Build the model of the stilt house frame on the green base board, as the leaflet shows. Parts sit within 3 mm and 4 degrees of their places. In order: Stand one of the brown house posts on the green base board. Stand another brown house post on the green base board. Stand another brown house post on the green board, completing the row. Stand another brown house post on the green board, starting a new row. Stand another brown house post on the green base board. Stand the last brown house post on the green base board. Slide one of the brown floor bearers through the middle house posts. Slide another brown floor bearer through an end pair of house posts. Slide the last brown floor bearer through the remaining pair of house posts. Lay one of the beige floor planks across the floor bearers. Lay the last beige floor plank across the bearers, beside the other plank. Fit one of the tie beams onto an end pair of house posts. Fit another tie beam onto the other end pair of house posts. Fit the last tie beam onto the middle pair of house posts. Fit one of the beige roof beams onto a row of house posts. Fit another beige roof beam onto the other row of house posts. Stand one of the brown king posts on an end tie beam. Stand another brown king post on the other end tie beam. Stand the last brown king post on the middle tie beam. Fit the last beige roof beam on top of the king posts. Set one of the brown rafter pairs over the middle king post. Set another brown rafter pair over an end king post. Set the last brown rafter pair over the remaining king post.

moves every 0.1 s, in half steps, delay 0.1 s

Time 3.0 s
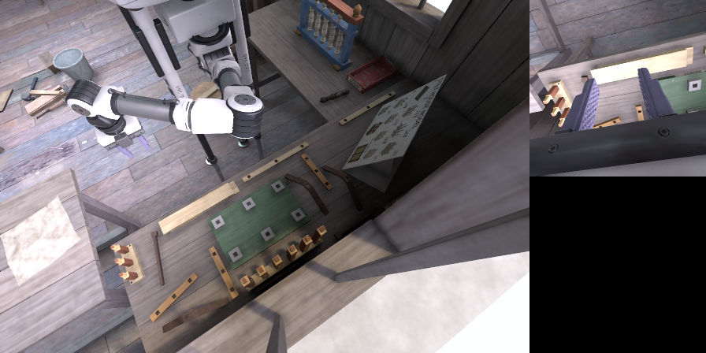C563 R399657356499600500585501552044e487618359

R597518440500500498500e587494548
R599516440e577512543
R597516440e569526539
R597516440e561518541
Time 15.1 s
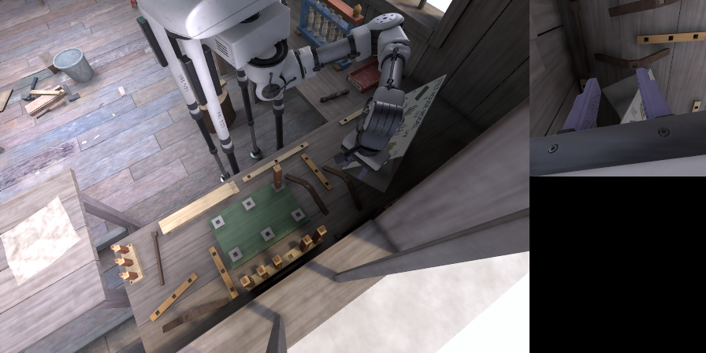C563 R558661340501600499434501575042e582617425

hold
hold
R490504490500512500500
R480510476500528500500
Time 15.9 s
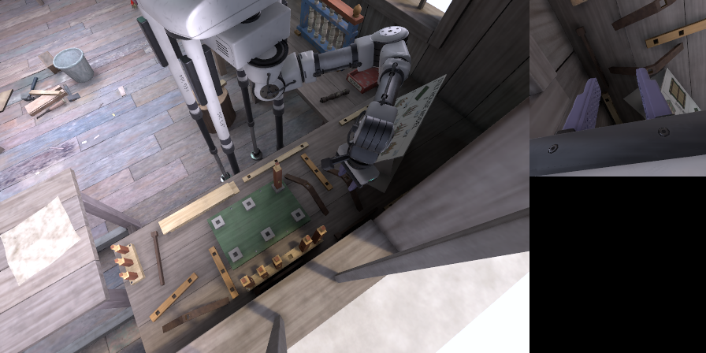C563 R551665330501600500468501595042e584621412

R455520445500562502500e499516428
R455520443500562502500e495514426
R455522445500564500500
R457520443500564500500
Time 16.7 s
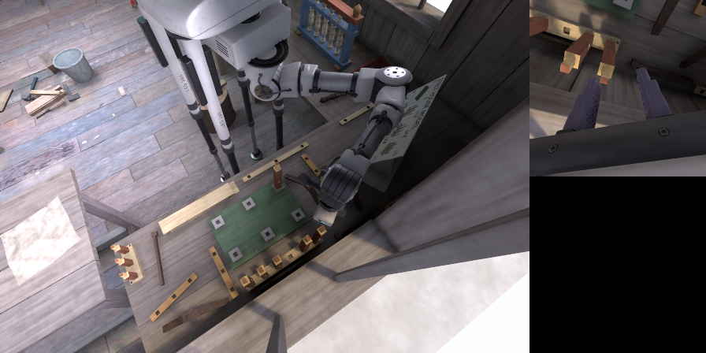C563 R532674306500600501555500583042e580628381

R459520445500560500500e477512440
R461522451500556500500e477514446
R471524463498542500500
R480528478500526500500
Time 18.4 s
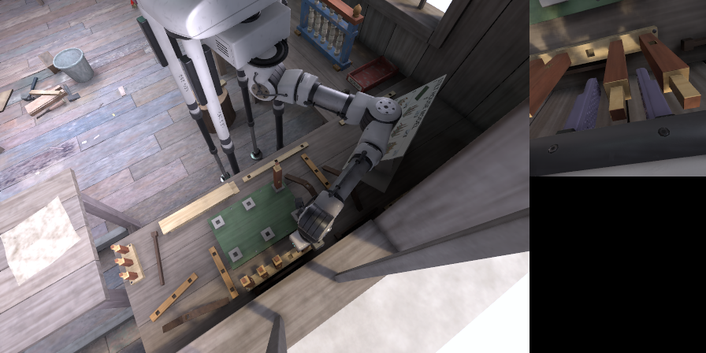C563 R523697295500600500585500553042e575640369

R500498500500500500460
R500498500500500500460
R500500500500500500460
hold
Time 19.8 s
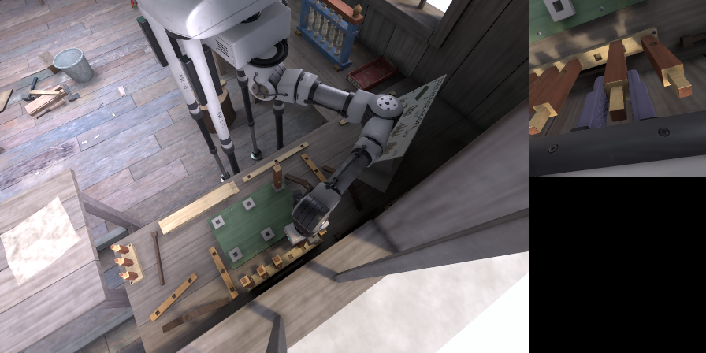C563 R517688300500600499593500536023e575636369

R429494561502562500500
R429492561502562500500
R429494561502562502500
R429494561502562502500e486496478
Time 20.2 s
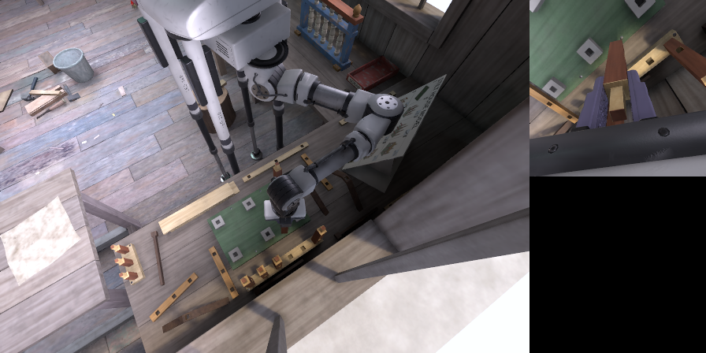C563 R503686313501600499600499492023e573636367

R429494561502562500500
R429492561502562500500
R431494561502562500500
R431494559500562500500
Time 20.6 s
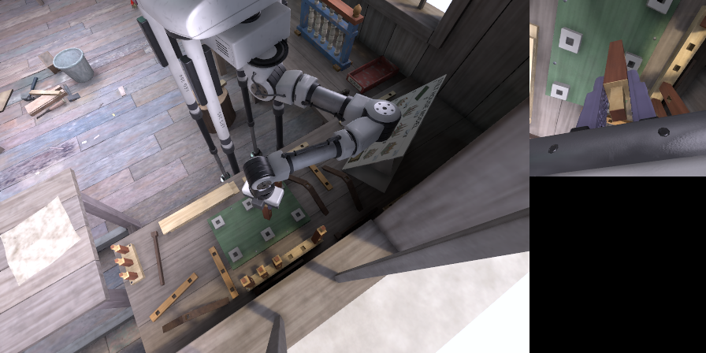C563 R488685325500600500586499449023e569635360

R433494557500560500500e467492455
R439498553502554502500
R455510539502540502500
R472520523500526500500
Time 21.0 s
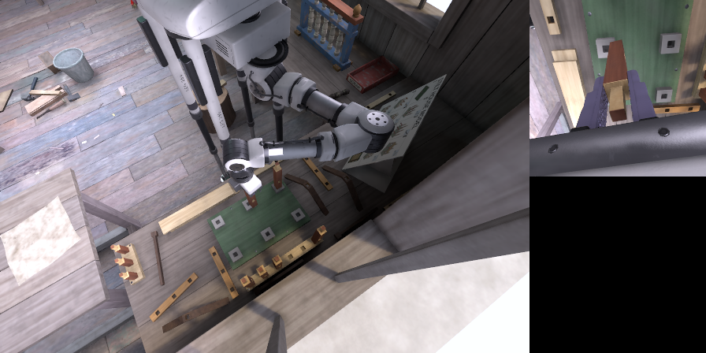C563 R475684336500600500559499419023e562635351

R486516512500512500500
hold
hold
hold
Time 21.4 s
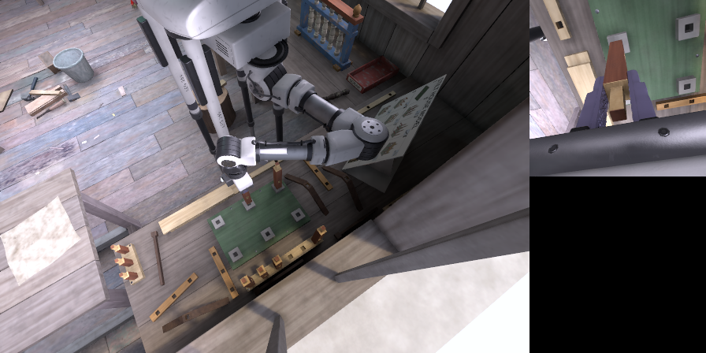C563 R472687339500600499552499415023e561636349

R500498496
R500498496498498502500
R500500496
hold
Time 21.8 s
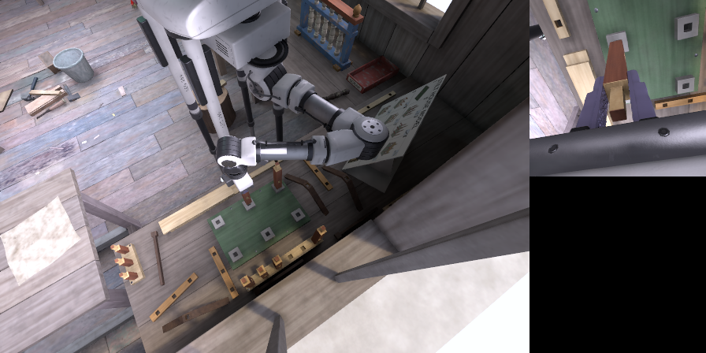C563 R472687338499600499553499415023e561637350

R500500500
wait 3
R500502500
R500506500
R500510500
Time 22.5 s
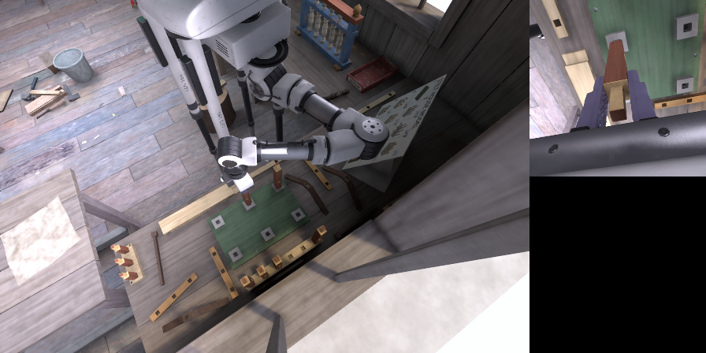C563 R472688338499600499553499415023e561637350

R500512500
R500512500
R500512500
R500512500
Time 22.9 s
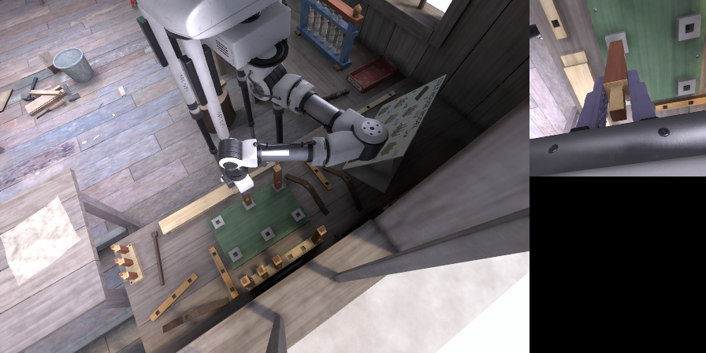C563 R472690338499600499553499415023e561638350

R500512500
R500510500
R500510500
R500508500
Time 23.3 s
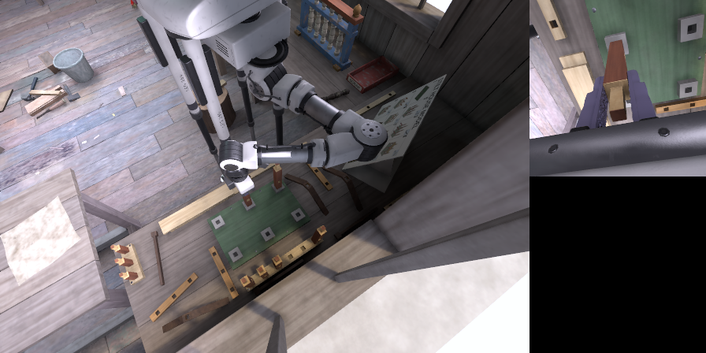C563 R472692338499600499553499415023e561640350

hold
hold
hold
R500502500500500500519
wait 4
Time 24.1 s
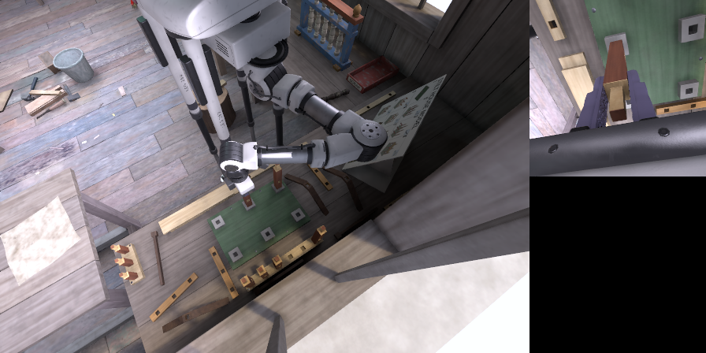C563 R472693338499600499553499415029e561640350

hold
hold
hold
hold
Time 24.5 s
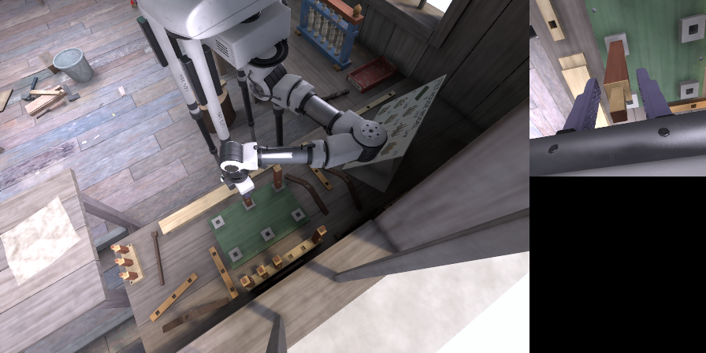C563 R472693338499600499553499415042e561640350

hold
R500476500
R500448498
R500422494500496500500e494454498
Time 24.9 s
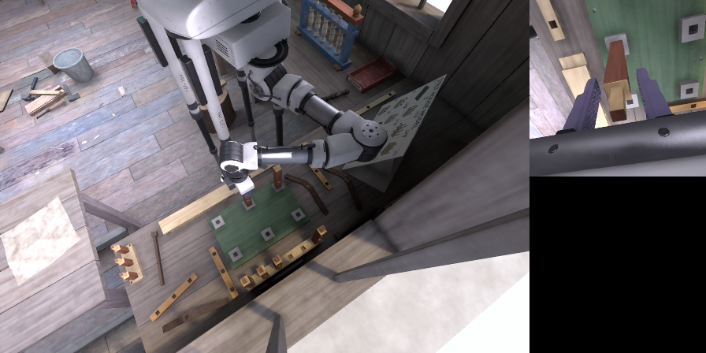C563 R472690338499600499553499415042e561638350

R500414482500488500500e494450498
R503440446500466500500e492462496
R504476412500446500500e486476490
R506500392500434500500e484486486
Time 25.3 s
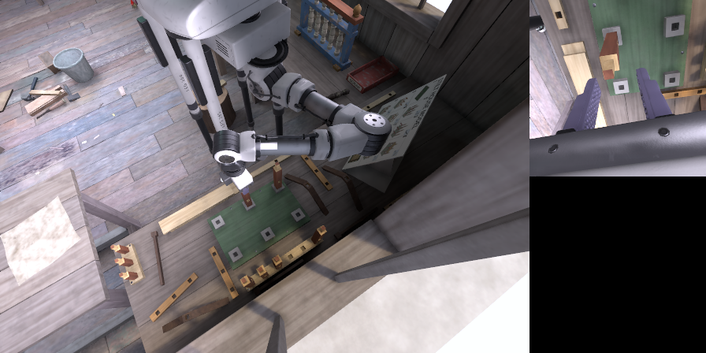C563 R473676331499600499566499425042e559630349

R506502388500432500500e480488482
R506502390498432500500e474490478
R506500388498432500500e470488475
R506502388498432500500
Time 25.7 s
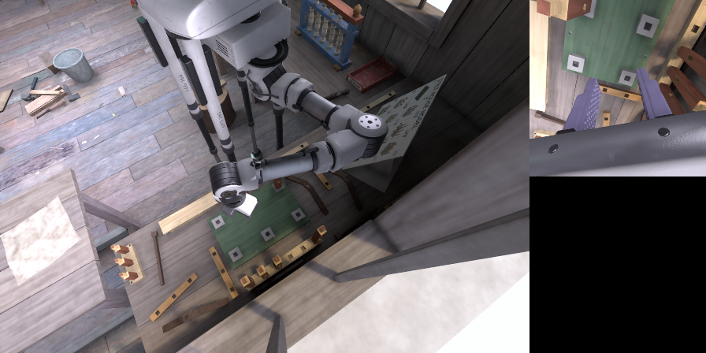C563 R474676308500600499593500464042e554627344

R506502390498432500500
R506502390498434500500
R506500390498434500500
R506502392498434500500e451496467
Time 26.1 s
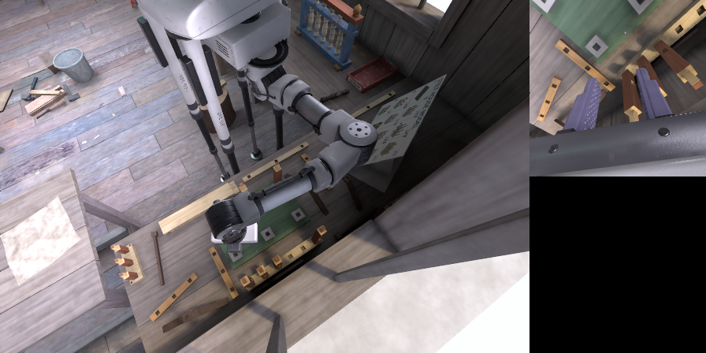C563 R475677286500600500599500511042e546627338

R506506398496438500500e449492469
R504514420496452500500
R503518446498468500500
R502514474498484500500
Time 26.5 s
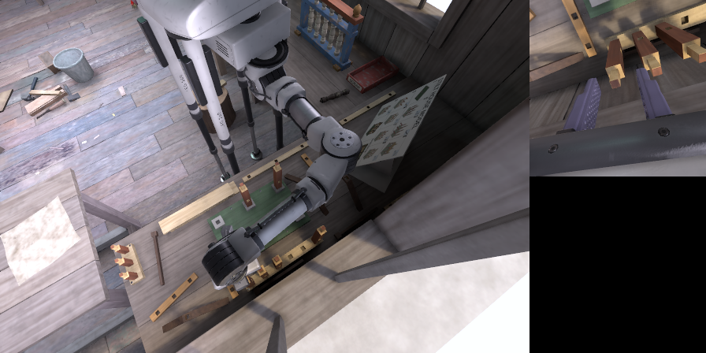C563 R476679268500600500588500548042e537627332

hold
hold
hold
hold
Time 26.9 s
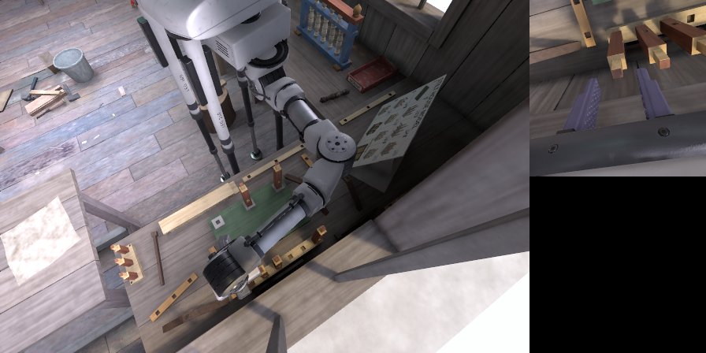C563 R476680266500600499585500552042e537627332

hold
R500522500502500500500
R500548502504498500500
R500566502
R500568500e502528498
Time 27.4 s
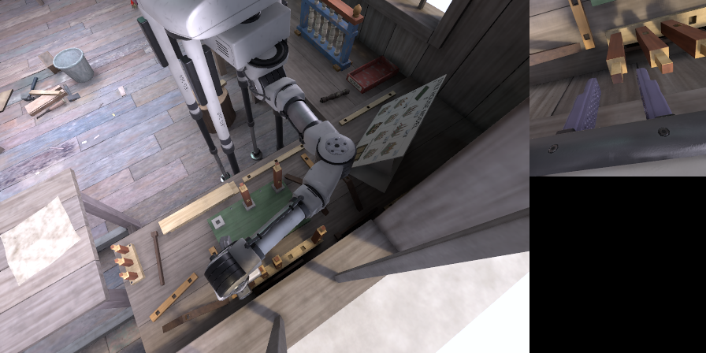C563 R476688266500600501585499553042e537632332

R500558502
R500542502
R500522500
hold
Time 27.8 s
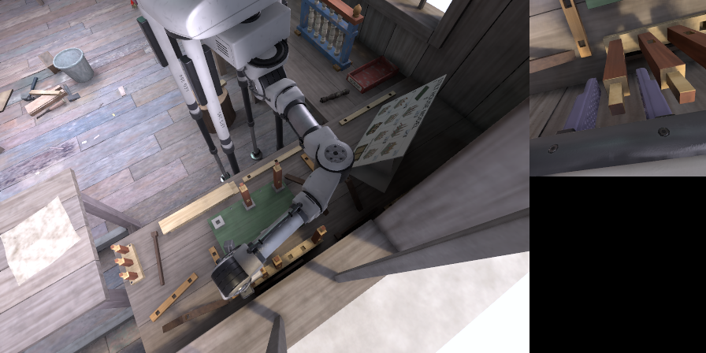C563 R476697266500600501585499553042e537636332

R500500500
R500500500500500500460
R500500500500500500460
R500500500500500500460
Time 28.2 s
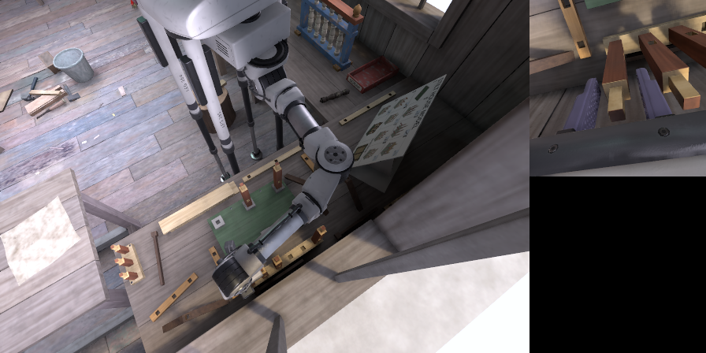C563 R476697266500600501585499553041e537636332

hold
R500500500500500500473
hold
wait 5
R500478500
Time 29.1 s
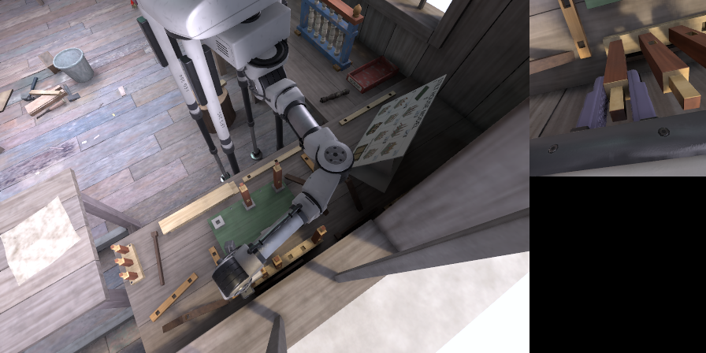C563 R476697266500600501585499553023e537636332

R498458504500504500500
R484452526500522500500
R467464551500542500500e512478508
R457476567500556500500e512482508
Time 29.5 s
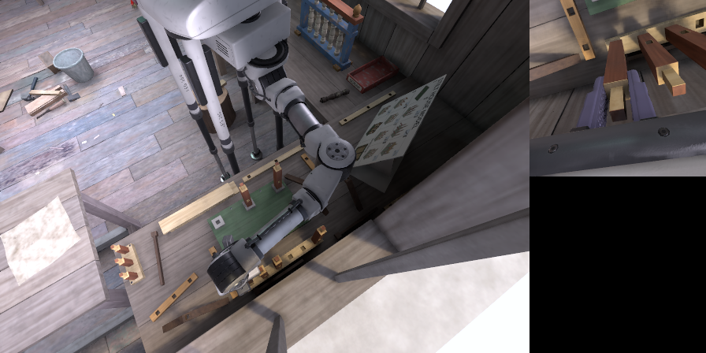C563 R473689271500600500592500539023e538632332

R455484573500560500500e506488504
R453490575502562500500e506496504
R453492575502562500500e502494502
R453490577500564500500
